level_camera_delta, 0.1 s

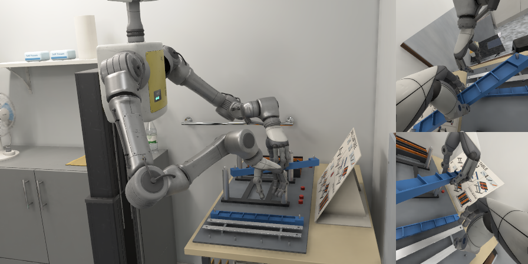R 209 534 1283, 0 100 0, 92 0 38, 36, tips 14 25 134, 25 77 135, 7 77 135, -11 78 131. L 261 484 1428, 0 100 0, -20 1 98, 24, tips 15 -29 134, 25 -69 135, 7 -70 135, -12 -69 132. Base. Camera 687, -1 23 97, 100 6 0

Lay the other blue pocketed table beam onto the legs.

R500500500t500500500i500500500m500500500r500500500 L536458511500473500485t502475492i498514496m500506498r500505498 B500500500
